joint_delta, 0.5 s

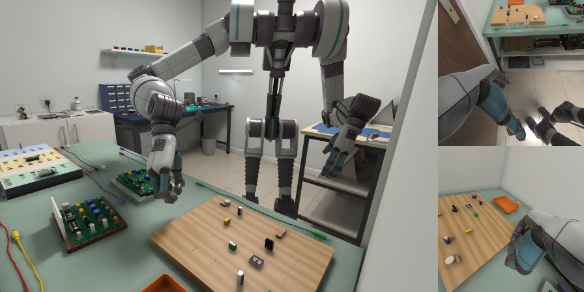R joints 30 59 -43 105 40 -49 54, 631 -337 65, 1 24 -97, 99 -13 -2, 3, tips 24 41 133, 27 76 136, 9 54 92. L joints -22 19 5 138 37 -91 10, 256 187 50, -40 -26 -88, -91 25 34, 119, tips 21 14 152, 30 -130 154, 6 -130 154. Torso joints 570. Base. Camera 1132 -182 376, -95 -8 -31, -9 100 2

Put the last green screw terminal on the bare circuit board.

R531292522467239289784499t500500500i499500500m500500500 L501500501502500500500500t500500500i500500500m500500500 T499 B500500500
